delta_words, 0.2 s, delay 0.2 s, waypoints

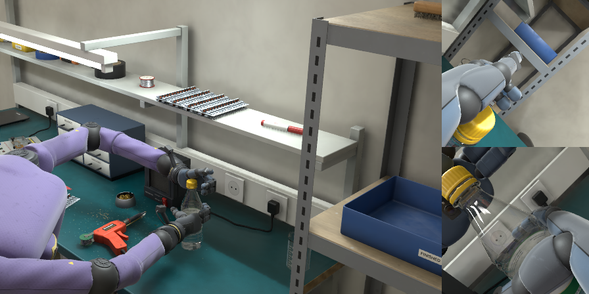R -72 827 1570, -14 7 99, 99 0 14, 79, tips 17 -7 105, 26 87 107, 7 87 107. L -52 722 1493, -4 6 -100, -100 -1 3, 0, tips 59 -82 67, 26 -64 99, 7 -64 99. Camera 937, 1 37 93, 100 -3 0

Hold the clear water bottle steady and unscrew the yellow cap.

R near 1 tipaway 0 close 15t500508501i500492500m500492500 L left 1 down 1 tipaway 0t500500500i500520489m500520489
